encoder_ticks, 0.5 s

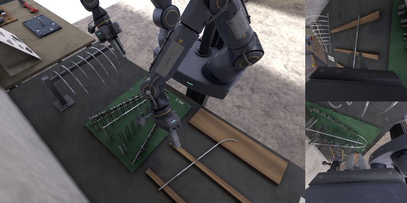R joints 21 8 6 113 19 65 43, 367 -204 226, 0 62 -78, -92 -30 -24, 12. L joints -41 54 -30 100 -49 54 43, 496 202 102, 18 66 -73, -16 -71 -68, 13. Torso joints 575. Base. Camera 720 299 684, -43 -40 -81, -66 75 -1
2284,2141,2111,3329,2262,2792,2541,12,1585,2665,1709,3182,1485,2658,2533,13,575,0,0,2048

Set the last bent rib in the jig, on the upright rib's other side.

2284,2140,2111,3329,2262,2792,2541,12,1634,2766,1657,3197,1415,2563,2606,13,575,0,0,2048
